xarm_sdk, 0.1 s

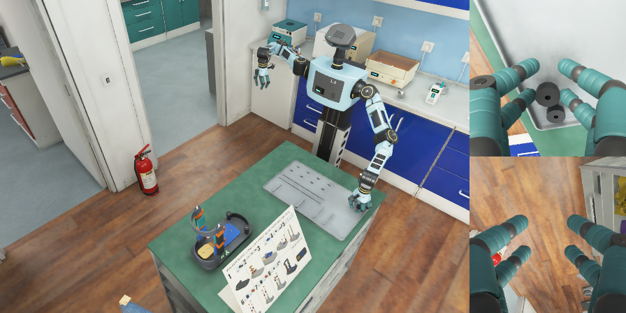R 253 -400 293, 0 0 -100, 26 97 0, 37, tips 19 -27 132, 19 27 131, -19 27 131, -19 -27 131. L 499 512 37, 0 0 -100, -23 -97 0, 17, tips 19 17 131, 19 -16 131, -19 -20 132, -19 21 132. Base. Camera 1657 798 1314, -51 -53 -67, -72 70 -1
right.set_servo_cartesian([252.9, -400.2, 293.4, 180.0, 0.1, 165.1])
right.set_gripper_position(282)
right.move_thumb(18.6, -26.6, 131.5)
right.move_index(18.6, 26.6, 130.9)
right.move_middle(-18.6, 26.7, 131.2)
right.move_ring(-18.6, -26.7, 131.3)
left.set_servo_cartesian([498.6, 512.4, 37.3, 179.9, -0.1, -13.1])
left.set_gripper_position(129)
left.move_thumb(18.5, 17.4, 130.7)
left.move_index(18.6, -15.7, 130.6)
left.move_middle(-18.6, -20.3, 131.7)
left.move_ring(-18.6, 20.6, 131.6)
base.move(0.0, 0.0, 0.0)

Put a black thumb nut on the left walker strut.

right.set_servo_cartesian([252.6, -400.4, 293.5, 180.0, 0.1, 165.1])
right.set_gripper_position(283)
right.move_index(18.6, 26.7, 130.8)
right.move_middle(-18.6, 26.8, 131.2)
right.move_ring(-18.6, -26.8, 131.2)
left.set_servo_cartesian([498.2, 512.4, 62.1, 179.8, 0.0, -13.1])
left.set_gripper_position(158)
left.move_thumb(18.5, 18.5, 131.1)
left.move_index(18.6, -18.6, 131.5)
left.move_middle(-18.6, -18.0, 131.6)
left.move_ring(-18.6, 18.2, 131.3)
base.move(0.0, -0.1, 0.0)
